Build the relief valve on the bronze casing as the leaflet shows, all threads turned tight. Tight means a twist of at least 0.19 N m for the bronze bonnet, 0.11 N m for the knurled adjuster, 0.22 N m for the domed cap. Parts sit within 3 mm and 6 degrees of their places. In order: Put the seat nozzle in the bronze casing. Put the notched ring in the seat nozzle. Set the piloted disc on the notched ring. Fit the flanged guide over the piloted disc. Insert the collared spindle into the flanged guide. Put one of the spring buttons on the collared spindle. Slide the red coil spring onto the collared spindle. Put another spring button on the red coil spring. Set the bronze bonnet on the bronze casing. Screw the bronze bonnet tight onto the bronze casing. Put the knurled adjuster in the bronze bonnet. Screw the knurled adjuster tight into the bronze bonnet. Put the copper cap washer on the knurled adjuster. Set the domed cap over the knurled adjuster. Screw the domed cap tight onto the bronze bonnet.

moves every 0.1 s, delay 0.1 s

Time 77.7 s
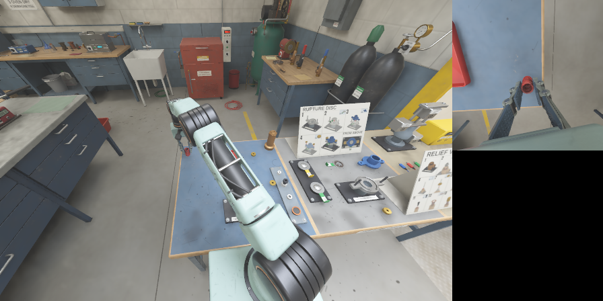C546 R444657404500600500405500469027e484553330

R503479452e500454466
R503481452
R504484453
R504487452
R503490451
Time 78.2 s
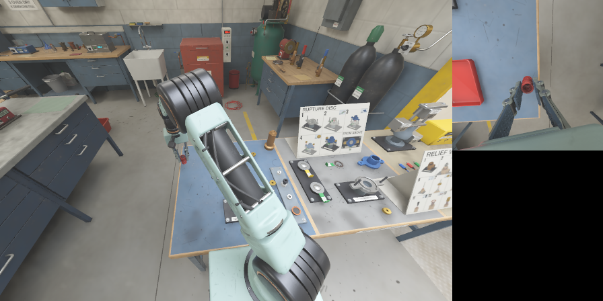C546 R446647379499600501405500468027e486531312

R502492450
R502494451
R503496452
R503497458
R502497466
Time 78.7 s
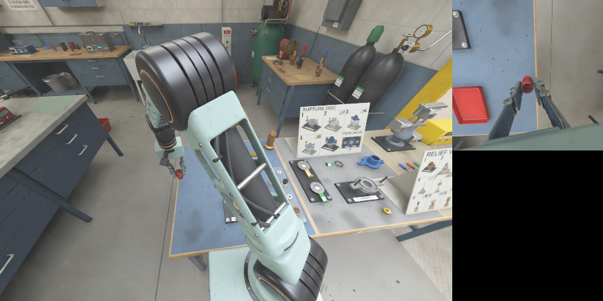C545 R447644352500600500405500468027e491519297

R501498477
R501499483
R501500491
hold
hold
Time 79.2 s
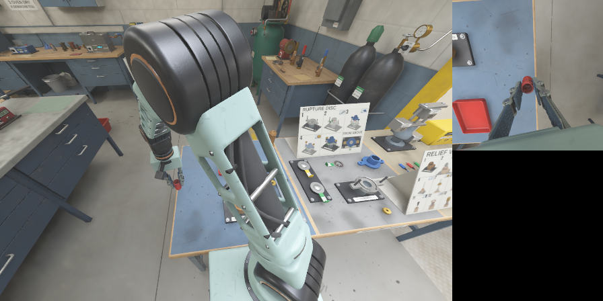C545 R448643342500600500405500468027e492516293

hold
hold
B500497500
B500494500
B500489500
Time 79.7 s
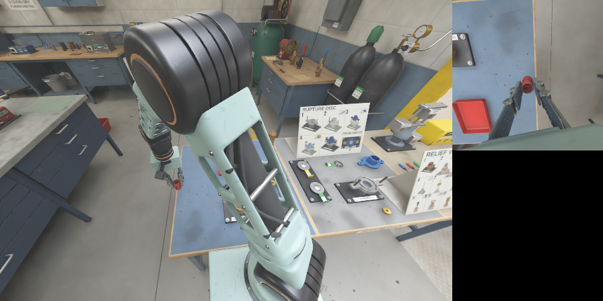C546 R448643342500600500405500469027e492516293

B500485500
B500481500
B500477500
B500474500
B500470500
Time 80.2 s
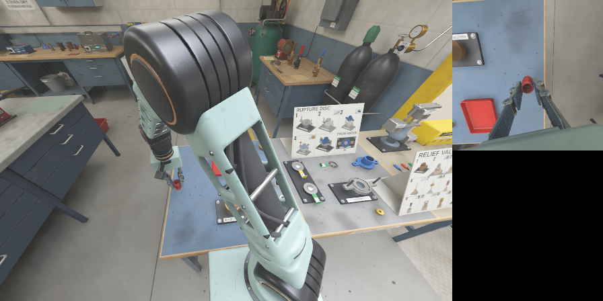C546 R448643343500600500405500469027e492516293

B500468500
B500466500
B500465500
B500463500
B500463500
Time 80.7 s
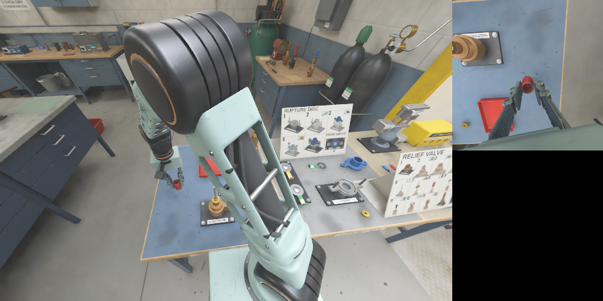C546 R448643343500600500405500468027e492516293

B500462500
B501462500
B501463500
B500465500
B500466500
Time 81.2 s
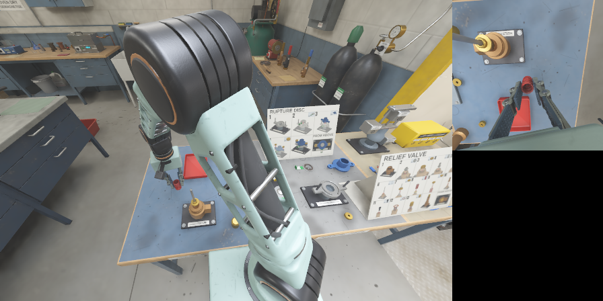C546 R448643342500600499405500469027e492516293

B500469500
B500472500
B500475500
B500478500
B500482499
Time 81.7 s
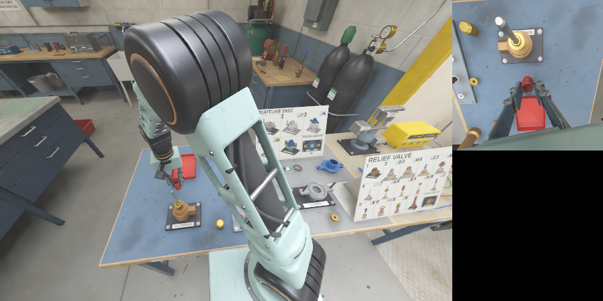C546 R447643343500600500405500468027e492516293

B500486499
B500490500
B500495501
hold
hold
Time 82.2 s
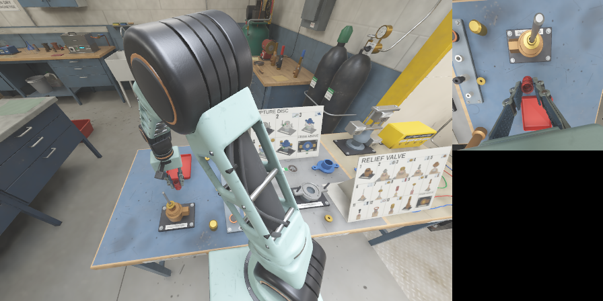C545 R447643343500600500405500468027e492516293

hold
hold
R501489496
R502477491
R504463486
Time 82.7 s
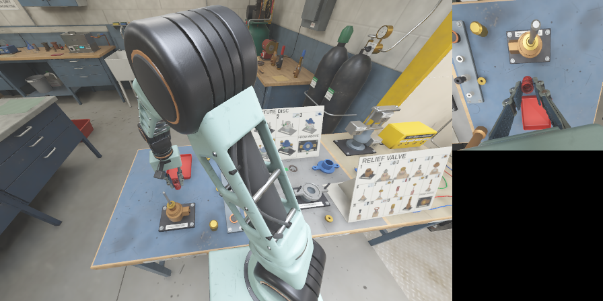C546 R448639341500600500405500469027e495514290

R505455483
R504452482
R504451481
R503454480
R502460479
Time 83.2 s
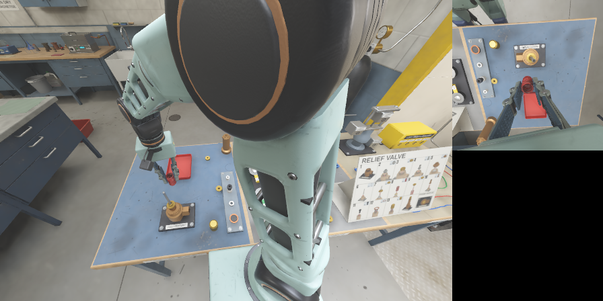C545 R450613331499600500405499469027e510506278

R498473476500500499500
R494487474
R493497478
R494502484
R497503492
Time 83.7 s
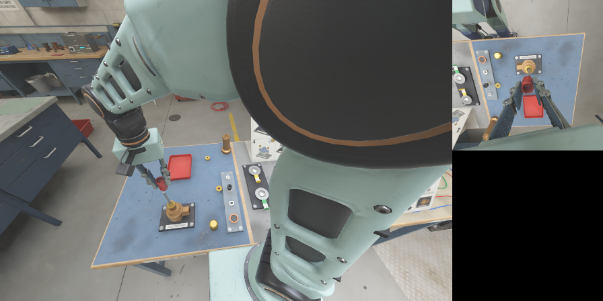C545 R448606319500600500405500469027e515504273

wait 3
R500500500
hold
hold
R499508501
R499517501
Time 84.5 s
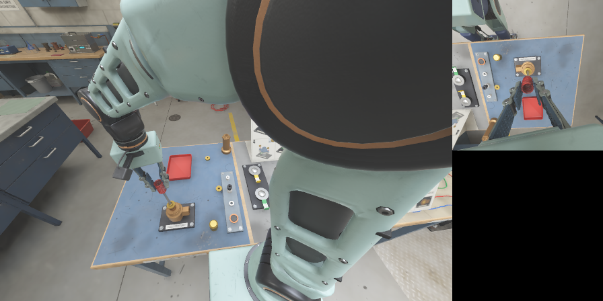C545 R447608319500600500405500469027e514504273

R499523501
R500524500
R500525500
R500525500
R500524500
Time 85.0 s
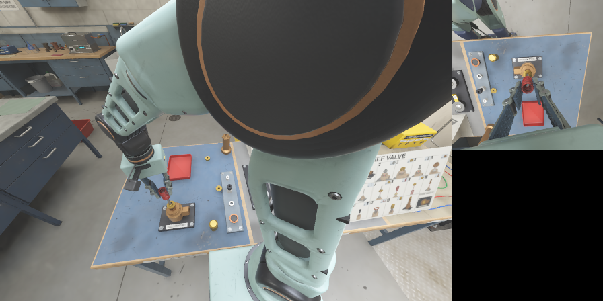C546 R447621319500600500405500468027e509506276

R501524500
R500519500
R500514499
R500510499
R500508500
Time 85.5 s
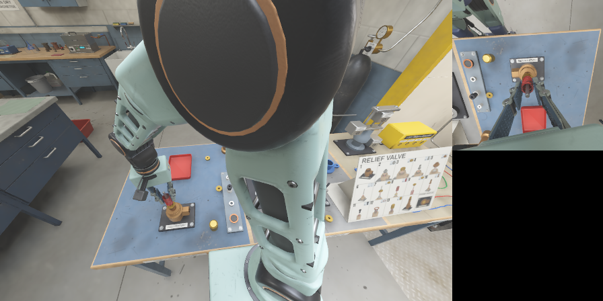C545 R447631319500600500405500469027e504508279

R500508501
R501508500
R500505500
R500502500
hold
